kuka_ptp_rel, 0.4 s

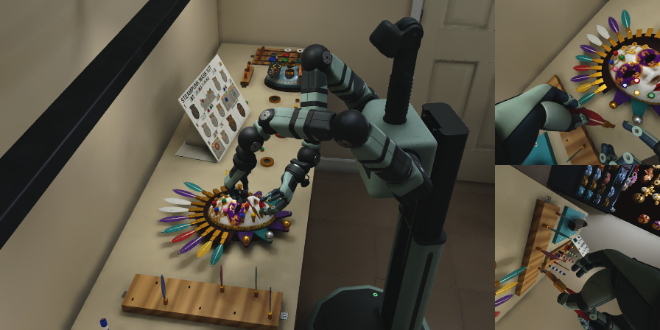R joints 141 -9 50 123 17 47 -80, 456 118 217, 88 3 -48, -2 100 2, 40, tips 13 13 105, 20 66 105, 5 65 106, -8 34 55. L joints 142 12 41 88 50 -39 -21, 516 119 264, -39 3 -92, -92 8 39, 0, tips 12 -36 105, 18 -47 105, 3 -45 106, -11 -41 103. Torso joints 769. Base. Camera 615 1317 1249, -7 -80 -59, -99 10 -1

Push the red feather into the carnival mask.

R: PTP_REL {A1 -4.69, A2 0.58, A3 -5.67, A4 -3.95, A5 -11.30, A6 1.66, A7 -11.57}
R: GRIP(26.5)
R: SET_thumb({thumb_x 0.1, thumb_y 3.5, thumb_z 0.1})
R: SET_index({index_x 0.0, index_y -3.7, index_z 0.0})
R: SET_middle({middle_x 0.0, middle_y -4.9, middle_z 0.0})
L: PTP_REL {A1 0.21, A2 0.25, A3 0.12, A4 0.51, A5 0.03, A6 0.23, A7 0.16}
